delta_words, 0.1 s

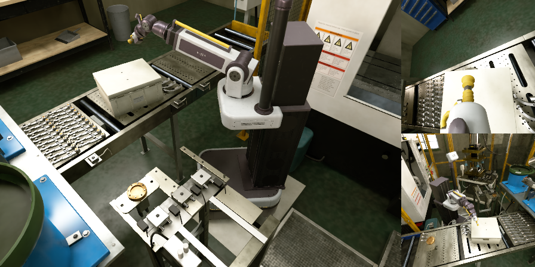R -392 656 1370, -69 64 32, 65 36 67, 40. Camera 928, 0 71 71, 100 0 0

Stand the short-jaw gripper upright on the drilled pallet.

R left 29 down 1 near 80 tipnear 2 ccw 7 tipleft 1
